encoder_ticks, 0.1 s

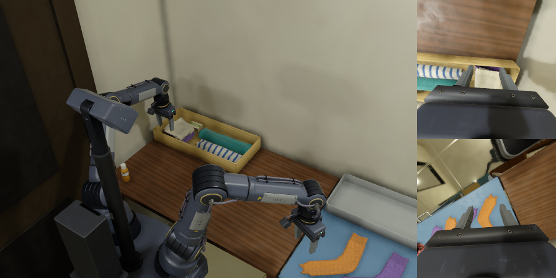R joints -3 0 -53 93 -14 72 -22, 264 -535 222, 0 0 -100, 42 91 0, 60. L joints 9 40 5 64 -24 73 0, 586 320 156, 4 0 -100, 0 100 0, 60. Torso joints 494. Base. Camera -607 -828 1376, 62 47 -63, 57 -82 -5
2012,2044,1450,3109,1893,2863,1800,60,2150,2500,2100,2775,1779,2882,2052,60,494,0,0,2048

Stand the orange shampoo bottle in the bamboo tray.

2012,2044,1451,3109,1893,2863,1800,60,2162,2434,2098,2872,1784,2862,2051,60,494,0,0,2048
